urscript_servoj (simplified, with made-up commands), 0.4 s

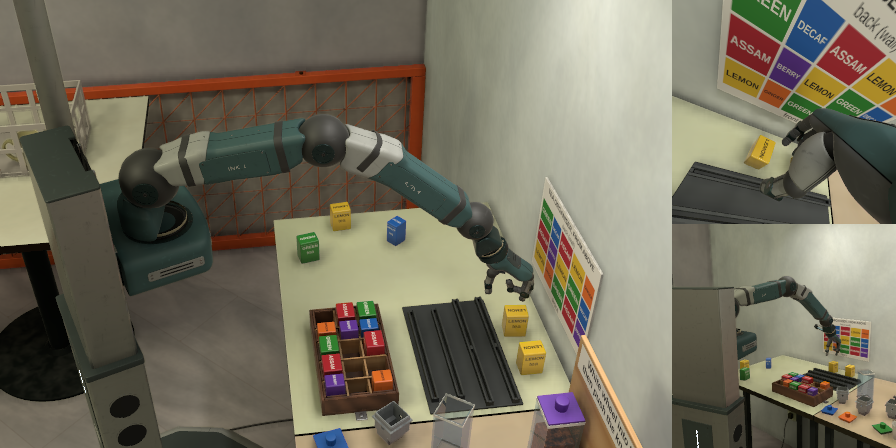R joints 26 71 58 21 15, 720 -296 130, -3 19 -98, 78 -61 -14, 39, tips 15 10 124, 15 83 125, 6 44 74. Torso joints 747. Base. Camera -216 -1348 1356, 36 71 -60, 89 -46 -2
servoj([0.4536, 1.2420, 1.0150, 0.3617, 0.2613])
rq_move(152)
set_thumb([0.015, 0.010, 0.124])
set_index([0.015, 0.083, 0.125])
set_middle([0.006, 0.044, 0.074])
set_torso([0.747])
set_base([0.000, 0.000, 0.0000])

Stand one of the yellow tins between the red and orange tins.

servoj([0.4273, 1.3907, 0.8514, 0.2489, 0.0575])
set_thumb([0.015, 0.009, 0.124])
set_base([0.000, 0.000, 0.0002])
